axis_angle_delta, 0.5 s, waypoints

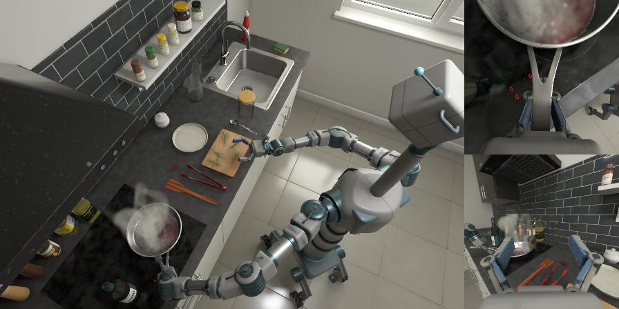R 458 375 288, 19 95 26, 98 -20 1, 96. L 147 858 50, 51 3 -86, 3 -100 -2, 5. Base. Camera -175 696 1397, 47 -23 -85, -42 -91 1

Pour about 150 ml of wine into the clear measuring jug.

right position: -0.1 -0.1 0.0; rotation: 0.96 -0.23 0.16 0.1
left position: -0.1 -0.1 -0.8; rotation: 0.11 -0.99 0.10 3.0; gripper: 0.0
base: 0.0 0.0 0.0
